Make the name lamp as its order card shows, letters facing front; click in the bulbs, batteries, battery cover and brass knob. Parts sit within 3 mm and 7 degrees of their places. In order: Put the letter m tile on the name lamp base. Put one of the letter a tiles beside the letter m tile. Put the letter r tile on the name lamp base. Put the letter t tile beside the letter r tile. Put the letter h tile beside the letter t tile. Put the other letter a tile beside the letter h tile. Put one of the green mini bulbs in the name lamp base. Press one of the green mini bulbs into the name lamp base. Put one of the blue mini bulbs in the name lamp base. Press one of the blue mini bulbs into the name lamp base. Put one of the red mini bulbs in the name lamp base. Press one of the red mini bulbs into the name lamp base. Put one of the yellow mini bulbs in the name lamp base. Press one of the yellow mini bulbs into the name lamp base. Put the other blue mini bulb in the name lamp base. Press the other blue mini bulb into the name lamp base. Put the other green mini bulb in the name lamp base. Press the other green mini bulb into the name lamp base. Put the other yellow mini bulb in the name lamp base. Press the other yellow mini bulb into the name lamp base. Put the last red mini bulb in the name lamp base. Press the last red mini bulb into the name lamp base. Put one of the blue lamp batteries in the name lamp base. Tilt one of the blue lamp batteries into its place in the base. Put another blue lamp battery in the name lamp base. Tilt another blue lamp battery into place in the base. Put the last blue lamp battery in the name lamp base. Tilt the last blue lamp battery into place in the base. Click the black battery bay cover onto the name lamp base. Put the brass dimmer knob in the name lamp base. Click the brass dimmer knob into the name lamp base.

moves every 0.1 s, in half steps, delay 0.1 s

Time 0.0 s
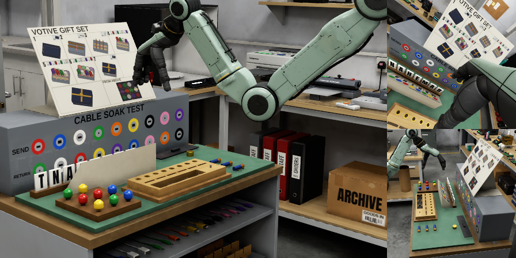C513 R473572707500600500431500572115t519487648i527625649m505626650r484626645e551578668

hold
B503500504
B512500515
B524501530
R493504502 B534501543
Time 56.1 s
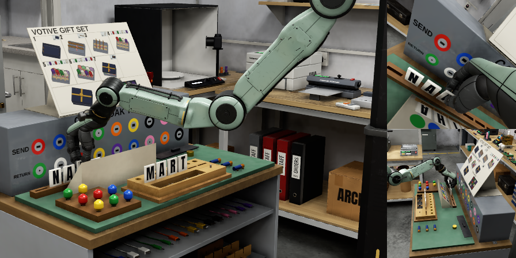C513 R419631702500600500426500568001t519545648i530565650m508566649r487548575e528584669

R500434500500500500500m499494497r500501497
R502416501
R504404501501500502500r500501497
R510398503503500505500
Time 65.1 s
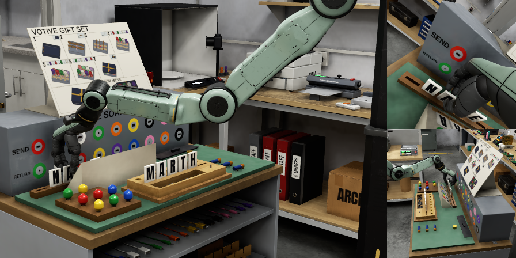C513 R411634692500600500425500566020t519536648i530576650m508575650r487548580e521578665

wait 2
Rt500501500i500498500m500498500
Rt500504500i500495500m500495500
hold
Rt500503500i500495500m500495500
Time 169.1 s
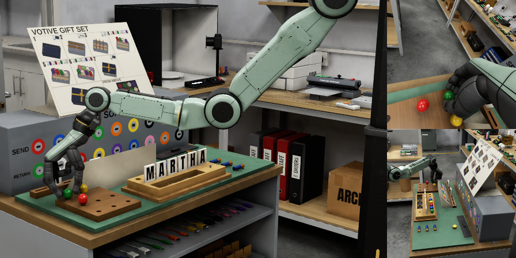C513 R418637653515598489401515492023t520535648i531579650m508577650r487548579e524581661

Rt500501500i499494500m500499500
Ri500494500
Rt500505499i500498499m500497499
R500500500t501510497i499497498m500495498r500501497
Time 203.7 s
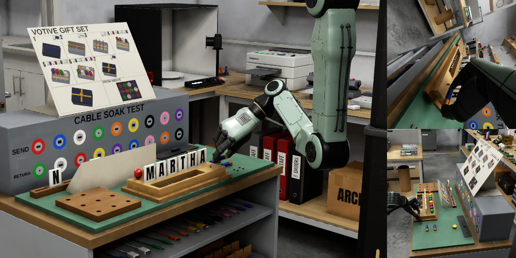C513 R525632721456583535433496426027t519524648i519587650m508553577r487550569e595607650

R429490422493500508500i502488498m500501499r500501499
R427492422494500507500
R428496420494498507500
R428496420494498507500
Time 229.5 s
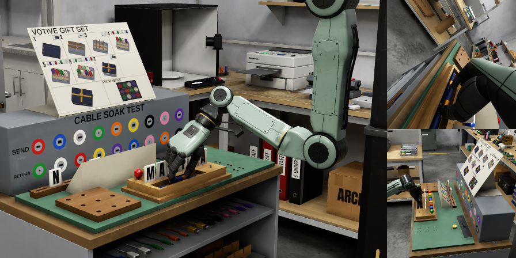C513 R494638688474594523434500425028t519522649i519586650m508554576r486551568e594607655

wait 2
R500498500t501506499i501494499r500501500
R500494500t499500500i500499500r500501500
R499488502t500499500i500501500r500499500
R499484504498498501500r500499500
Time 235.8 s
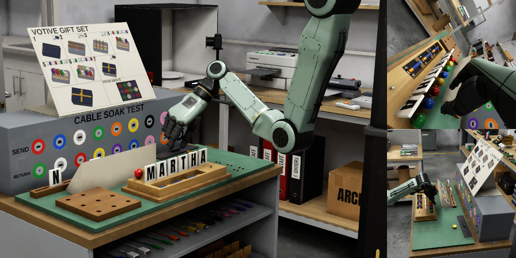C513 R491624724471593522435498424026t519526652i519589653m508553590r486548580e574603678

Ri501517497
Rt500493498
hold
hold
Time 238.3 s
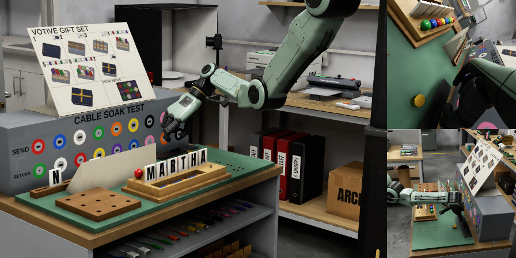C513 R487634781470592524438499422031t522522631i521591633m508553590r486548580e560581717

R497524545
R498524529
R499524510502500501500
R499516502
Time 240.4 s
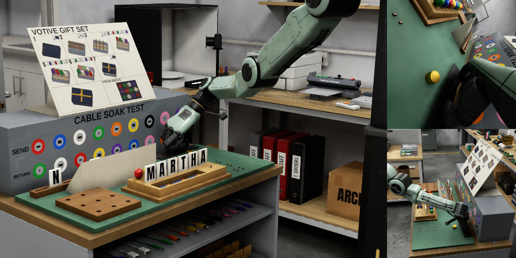C513 R486647790469592524438500422024t522525629i522585630m508553590r486548580e556566730

Ri501495500
Rt500503499i500498499m500499499r500500499
Rt501509498i501494497m500499497r500500497
Rt501514497i502490495m500499496r500500496
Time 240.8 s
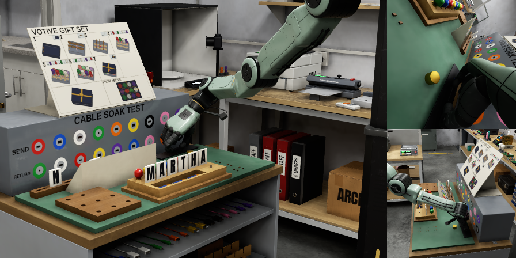C513 R486647790470592524438500422025t521523629i523581630m508553590r486548580e556566730

Rt501509498i501492497m500500496r500500496
R500490500t500503500i500496499m500500496r500500496
R501470498m500500496r500500497
R500450494t500502499i501495498m500500496r500500497
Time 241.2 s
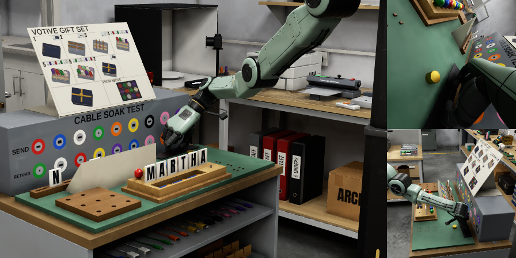C513 R487647790470592524438500422020t522527629i523581630m508552585r486548575e556567730

R500444485t500503498i501494498m500500496r500501497
R501442477t500505497i501492497m500500496r500501497
R502446467t500507497i502490496m500500496r500501497
R503452455500502500500t500508497i502489496m500501497r500501497
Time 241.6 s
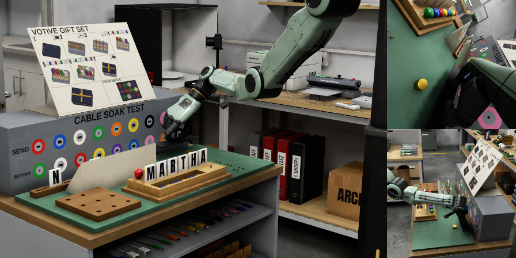C513 R487635787470592525437500422020t522527629i523581630m508552579r486549571e558574723

R505456447t500509497i502487495r500501498
R505460435t500510496m500502499r500502498
R505464422m500501499
R506470412
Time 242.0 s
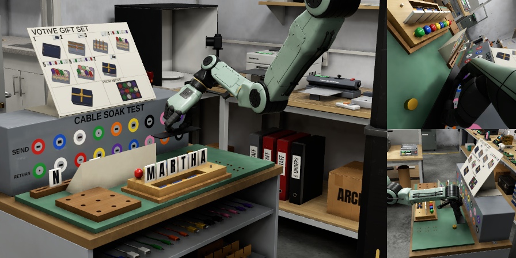C513 R488625775470592526437501423020t522528629i523581630m508553576r486551568e561584713

R506472404
R507478400498502499500
R508484398
R506488395
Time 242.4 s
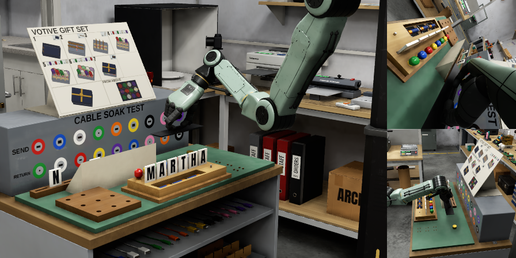C513 R489619758470592526436501423020t522528629i523581630m508554576r486552567e566594699

R506490395
R508494396498500501500
R508498396
R506502395498500499500
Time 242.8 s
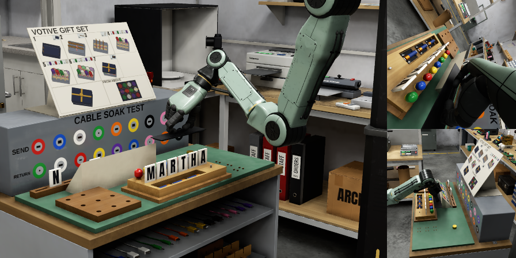C513 R491616732470592526435501424020t522528629i523581630m508554576r486552567e571601684

R506506395498502499500
R508512396
R510518398t499507497i502488495
R507530406t499505497i502490496
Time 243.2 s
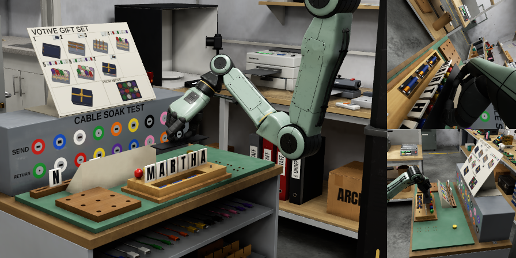C513 R493617709471592526434500425020t522528629i523581630m508554576r486552567e580606669

R506544416t499507497i502488495
R504556437t499509497i502487495
R503562461t500509496i503486494
R501556482
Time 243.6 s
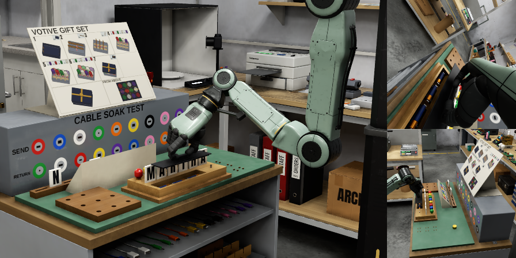C513 R494626690471592526434500425020t522528629i523581630m508554576r486552567e591607657

R502544494i502486494
R501526498
R500510500500502500500t500507497i501488495
R500500500t499502498i501492497
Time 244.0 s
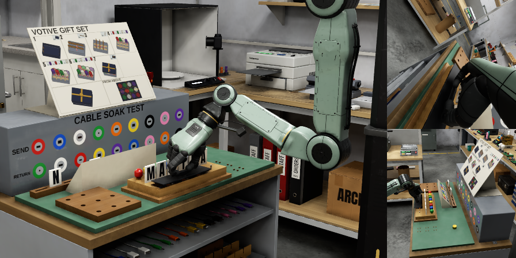C513 R495636688470592526435500424020t522528629i523581630m508554576r486552567e596607654

Rt499501499i501494498
hold
R497500503503498503500
R491502508507498504500
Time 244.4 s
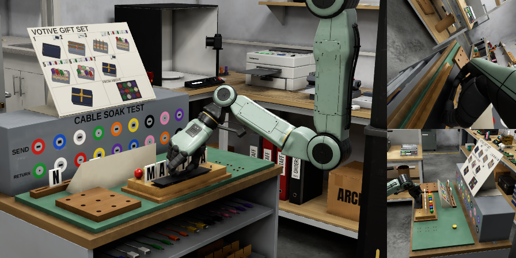C513 R495636688471592526434500425021t522527629i523581630m508554576r486552567e596607654

R488504511511498505500
R488506511512500508500
R493506508510500507500
R499506504505500506500
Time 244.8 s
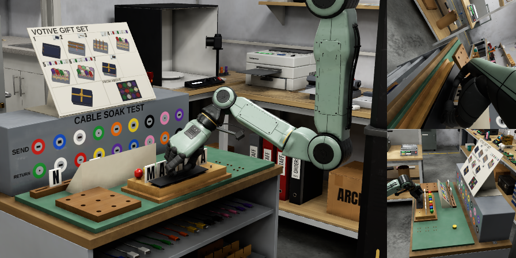C513 R492637690467589532435503424021t522527629i523581630m508554576r486552567e597607653

R498506499
R497504497
R497502495i501494498
R497504495t500504498i502492498
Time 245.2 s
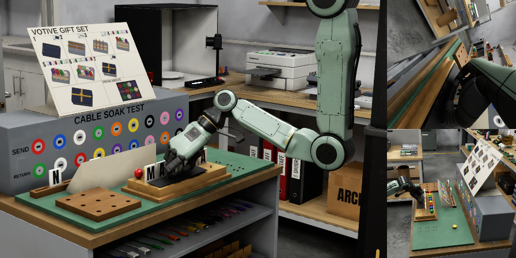C513 R491638690464587534435503424021t521527629i523581630m508554576r486552567e598607653

R499504496499500502500t500506497i502491497
R505502497t499505498i501493498
R505504497498500499500t499506497i501491497
R506504495495500494500t500507497i501490496
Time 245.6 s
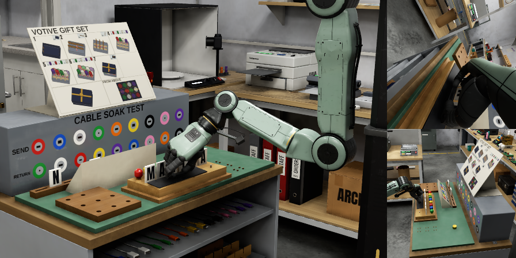C513 R492638690463587534435502424020t522528629i523581630m508554576r486552567e599607652

R505506497493500489500t501509496i502488495
R499504502489500486500t501510496i503486494
R497504503489500488500
R497504503
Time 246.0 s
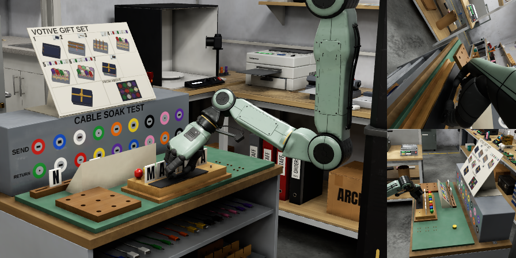C513 R492639689469591529435502424020t521528629i523581630m508554576r486552567e596607654

hold
R498504501
hold
hold
R499512502t500513495i502484493
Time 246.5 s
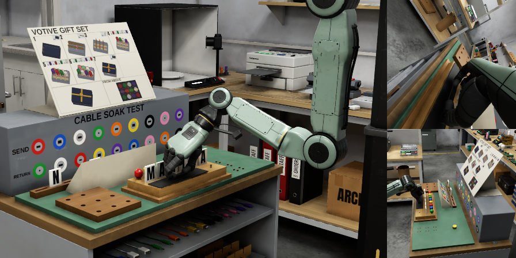C513 R492639690471592526435501424020t522528629i524581630m508554576r486552567e594607656

R498522501t501522491i504476488m500500501r500500501
R497530503t502524490i505474487
R497538503t503525490
R497538503m500500499
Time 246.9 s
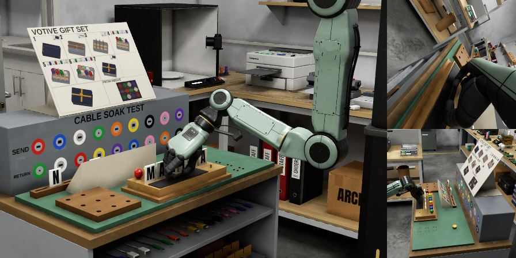C513 R492640690470592526435500424020t521528628i523582629m508554577r486552568e594607655

hold
R495526503
R498512501
R498504501
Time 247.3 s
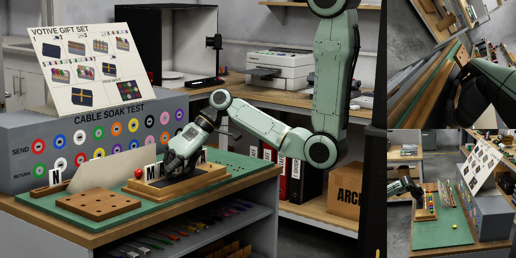C513 R492640690471592526435501424020t521528628i523582629m508554576r486552568e594607656

R498500501
hold
R499500502
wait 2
Rt501514495i502486494
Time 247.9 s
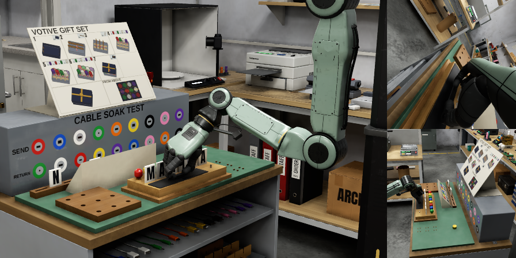C513 R492639690471592526435501424020t522528629i523581630m508554576r486552568e594607656

Rt499500500i500499500
Rt500499500i500501500
R498502501
Rt500499500
Rt500498500i500501500
R499490502t500498500i500502500
R499470504t499498500
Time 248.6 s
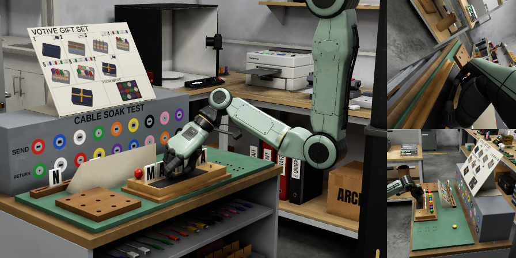C513 R492639690471592527435501424024t522526629i523583630m508554576r486552568e594607655

R499452516t500499500
R504446535t500501499i499501500m500499506r500498505
R506454558498500499500t501502499m500499507r500499506
R504466583496500499500i500501501m500500507r500499506
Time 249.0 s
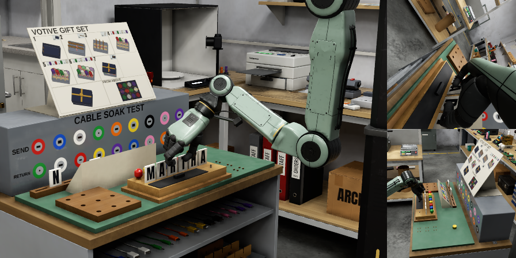C513 R492629695471592526435501424025t521525629i522585630m508553579r486550571e590607658

R506478600m500500507r500499506
R508492605498500499500m500500506r500498505
R511500603498500499500m500499505
R509504603498500499500r500499502
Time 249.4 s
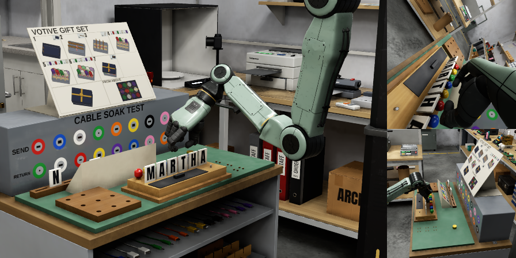C513 R494625717471593524435499424024t522526628i523586631m508553588r486549578e580606670

R508506605498502499500r500500501
R508508605
R508508605498502499500
R509508603
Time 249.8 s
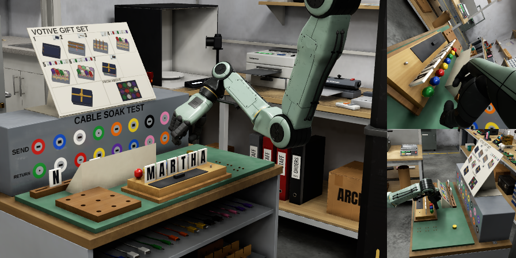C513 R496626740471593522435497424023t522526628i523586631m508552589r486548580e574602684

R509508603498500499500
R509510603
R507514600
R507520594500502500500
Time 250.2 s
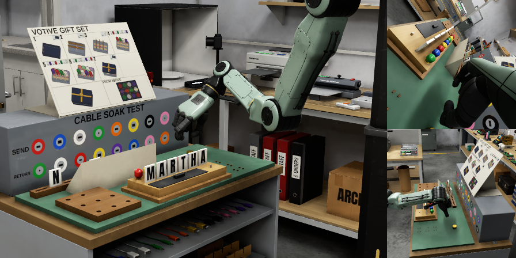C513 R498629763471594520435495424023t522526628i523586631m508552589r486548580e569594702

R507528581
R504540562501502498500
R502546540
R501542519
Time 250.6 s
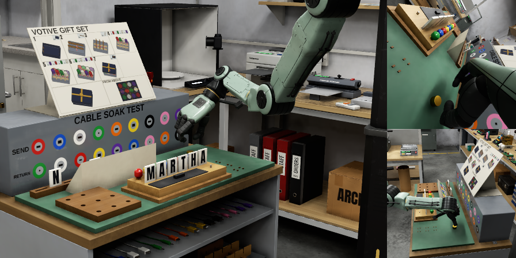C513 R499636780471594518434495425023t522526628i523586631m508552589r486548580e567584716

R501532504502500501500
R500516500
hold
hold
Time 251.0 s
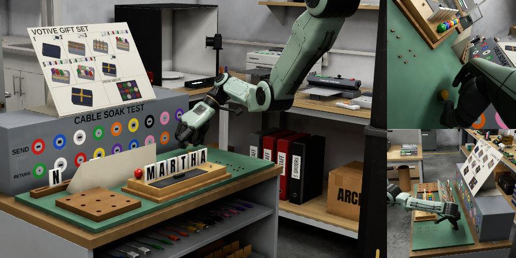C513 R500642781471594519434495425023t522526628i523586631m508552589r486548580e566582718

R499516498
R498530499
R500532500
R500526500
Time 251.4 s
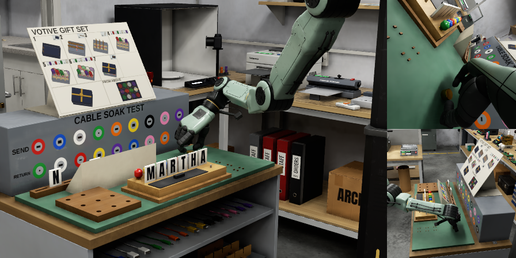C513 R499646781471594519434495425023t522526628i523586631m508552589r486548580e566582718

R501516498
hold
hold
Rt500502501i500498500
Rt500505500i500495500
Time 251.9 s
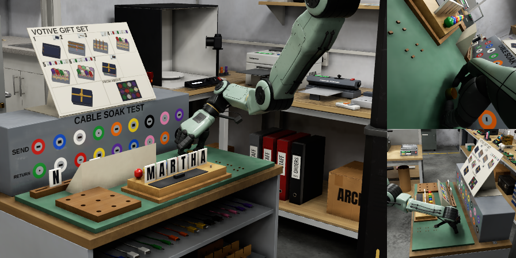C513 R499649781471594519434495425023t522526628i523586631m508552589r486548580e566582719

Ri500495500
Rt500504500i501495500
Ri501495500
Rt500502500i501495500
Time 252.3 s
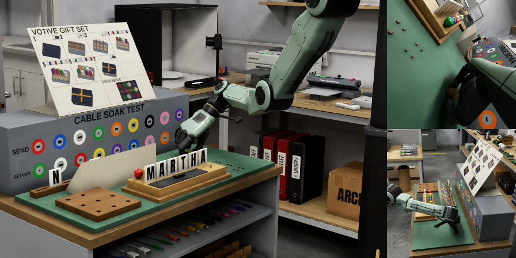C513 R499649781471594519434495425015t522531629i523579631m508552589r486548580e566582719

Rt500502500i500495500
Rt500503500i500495500
Rt500501499i500498499
Rt500507497i501493496m500500497r500500498
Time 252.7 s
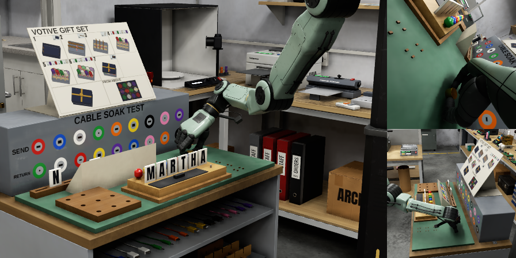C513 R499649781471594519434495425011t522533629i524575631m508552589r486548580e566582719

Rt501512495i502489494m500499496r500500496
Rt501513495i502487494m500500496
R500496500t502514495i503486494m500500496r500500496
R501478496m500500496r500500497
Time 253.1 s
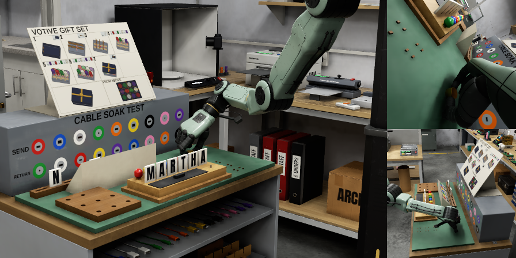C513 R499649781471594519434495425008t522535628i524574630m508552585r486549576e566582719

R503462489m500500496r500500497
R509456471i502486493m500500496r500501497
R511456455
R515458442t502514494m500500497r500501497
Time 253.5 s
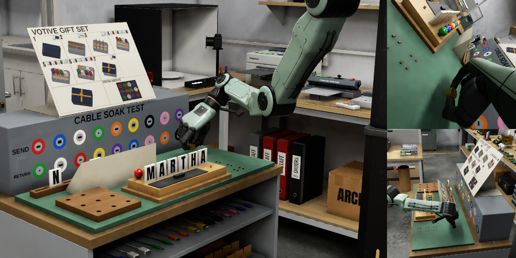C513 R501641777471594520434495425008t522535629i525574630m508552580r486549572e567585715

R517462430
R520466420m500501498r500501497
R522464413
R524462405
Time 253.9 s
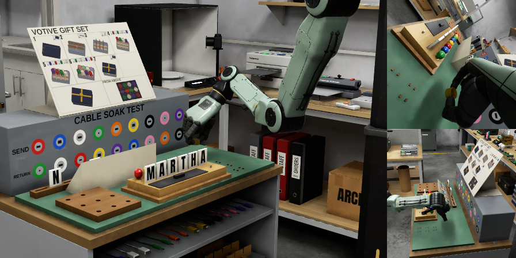C513 R505632761471594520434496425008t522536629i525574630m508553577r486550568e572595701

R524464399m500501499r500501499
R525468397
R527476397
R526486399
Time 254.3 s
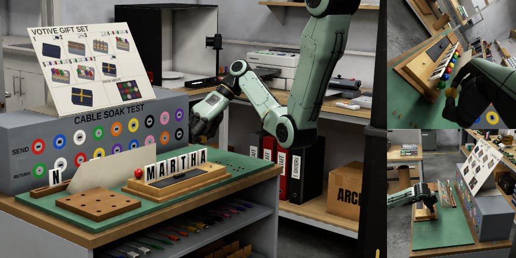C513 R510624739471594520434496425009t522536629i525574630m508554576r486551567e578602685

R523502411
R519520424
R512540445
R508552467
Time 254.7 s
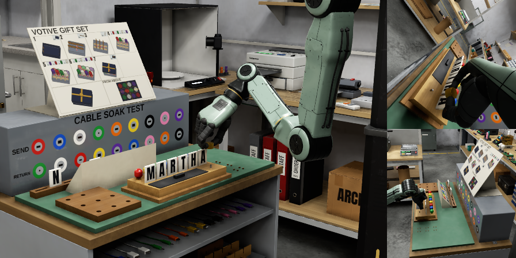C513 R515626720471594520434496425009t522536629i525574631m508554576r486551567e586606669

R505548485
R501538496
R500522500
hold
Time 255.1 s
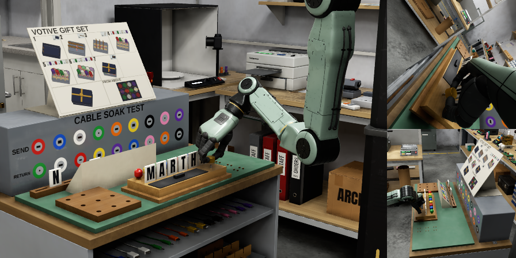C513 R516636717471594519434495425009t522536629i525574630m508554576r486551567e589607662

hold
R500500500
hold
R500502500
R500504500
R500506500
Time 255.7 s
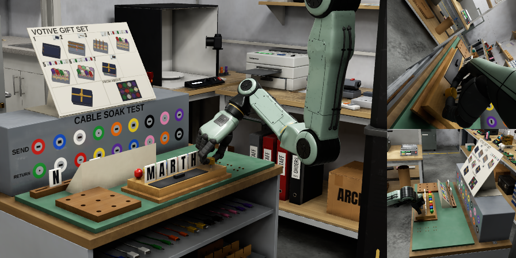C513 R516636717471594519434495425009t522536629i525574630m508554576r486551567e590607661

R500506500
R500506500
R500506500
R500504500
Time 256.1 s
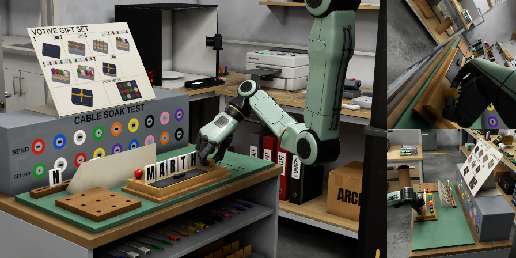C513 R516638717471594519434495425009t522536629i525574630m508554576r486551567e590607661

hold
hold
R500504500t503517492i502483491r500500501
R500508500t504526486i504475485
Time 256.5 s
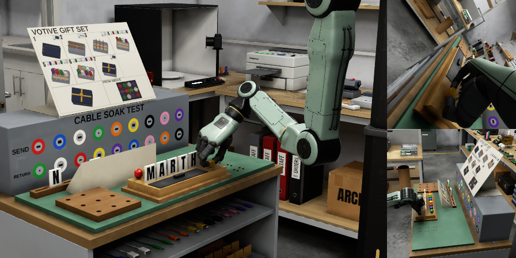C513 R516638717471594519434495425009t522536629i525574630m508554576r486551567e590607661

R500516500t504527485i505474484
R500520500t504529484i506473483
R500526500t504528485
R498532501
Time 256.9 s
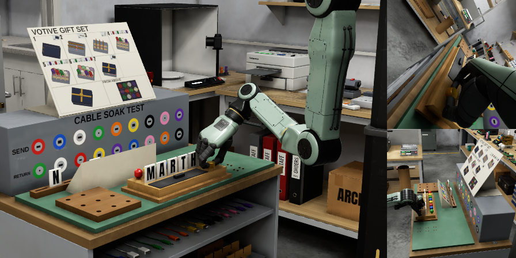C513 R516640718471594520434495425008t522536628i524574630m508554576r486552568e590607660

R498532501
hold
R498520499
R498508499
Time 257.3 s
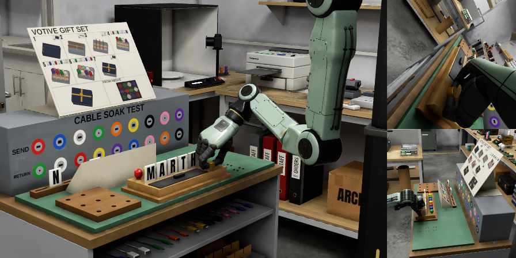C513 R516641718470594519434495425008t522537627i524575629m508554576r486552568e590607661

R501502498
R501498498
R501498498
hold
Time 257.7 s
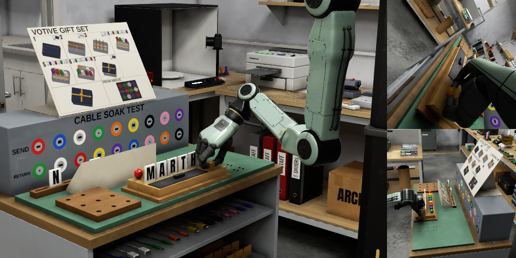C513 R516640717471594519434495425008t523537628i524574630m508554576r486552568e590607661

hold
Rt501515494i503485493
Rt500500499i500499500
Rt500499500i499500500
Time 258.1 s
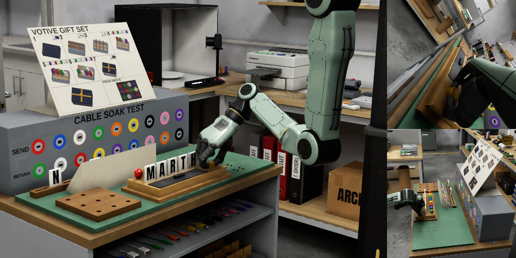C513 R516640717471594519434495425008t523536628i524574631m508554576r486552568e590607660

Ri499500500
Rt500499500i500500499
Rt500499500i500500499
Rt500494501i499504499m500500501
